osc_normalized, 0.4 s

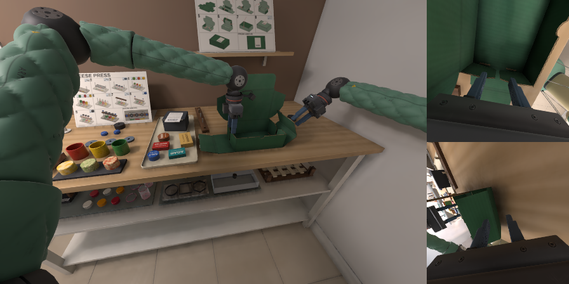R 848 -253 928, -24 66 -71, 25 -67 -70, 36. L 727 49 922, 0 0 -100, -94 -34 0, 48. Base. Camera 148 16 1238, 81 17 -57, 20 -98 0

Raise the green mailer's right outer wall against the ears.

[-0.042, 0.091, -0.045, 0.004, 0.002, -0.013, 0.35, -0.001, -0.002, 0.001, 0.000, 0.000, 0.000, 0.12, 0.000, 0.000, 0.000]
